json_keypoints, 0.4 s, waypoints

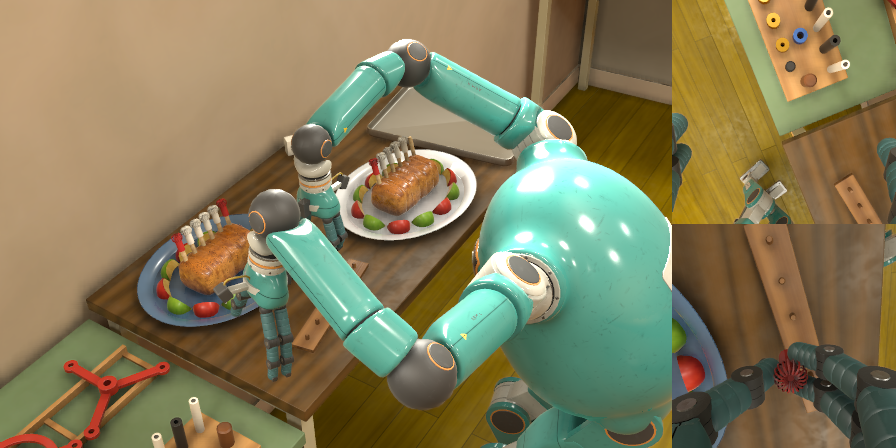R 461 89 982, -3 1 -100, -93 36 3, 3, tips 0 -10 145, 12 11 146, -12 9 146. L 438 450 1090, 18 11 -98, 75 -66 7, 126, tips 0 75 145, 12 -74 147, -12 -74 147. Base. Camera -31 1316 2048, 28 -74 -61, -95 -31 -6
{"right": {"points": [463.8, 87.6, 1101.9, 471.6, 85.1, 981.6, 449.7, 93.5, 982.3], "thumb": [0.0, -10.4, 145.1], "index": [11.5, 10.9, 146.4], "middle": [-11.5, 9.4, 146.1]}, "left": {"points": [416.0, 436.4, 1207.6, 493.1, 401.6, 1095.4, 383.2, 497.4, 1085.4], "thumb": [0.0, 75.1, 145.4], "index": [11.5, -74.0, 146.6], "middle": [-11.5, -74.0, 146.6]}, "base": [0.0, 0.0, 0.000]}

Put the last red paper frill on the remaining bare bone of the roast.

{"right": {"points": [457.6, -61.6, 1129.7, 455.3, -62.1, 1009.3, 436.7, -55.0, 1011.2], "thumb": [0.0, -6.9, 143.8], "index": [11.5, 7.3, 145.0], "middle": [-11.5, 7.3, 145.2]}, "left": {"points": [415.9, 436.5, 1207.6, 492.9, 401.8, 1095.4, 383.0, 497.5, 1085.5]}}
